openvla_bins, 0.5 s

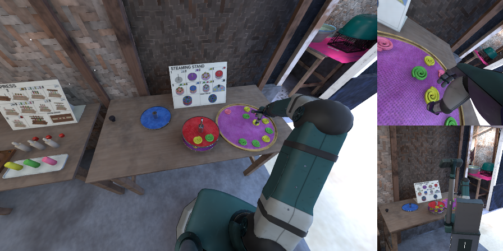R 469 -44 861, 0 61 80, 43 -72 55, 53, tips 15 12 125, 22 81 125, 4 81 125. Base. Head 24 53. Camera 709, 0 -60 -80

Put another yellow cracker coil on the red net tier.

131 136 138 127 130 130 170 128 124 128 128 133 128 128 132 128 128 128 128 128 128
